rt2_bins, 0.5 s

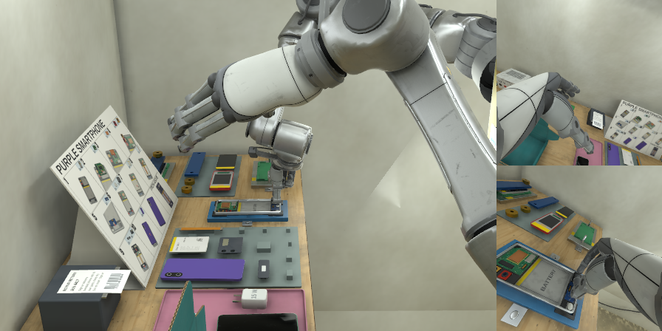R 523 -385 29, 14 -6 -99, -8 -100 5, 2, tips 17 37 122, 19 64 124, 7 47 72, -11 45 64. L 612 264 441, 33 -71 -62, -89 -45 5, 104, tips 9 10 133, 25 -112 135, 7 -113 135, -11 -113 131. Base. Camera 580 985 653, 1 -93 -36, -100 1 -4

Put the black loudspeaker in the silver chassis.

0 128 128 124 128 128 128 255 128 128 128 128 128 128 128 128 128 128 128 128 128 128 128 128 128 128 0 128 128 128 128 128 128 128 128 128 128 128 128 128 128 128
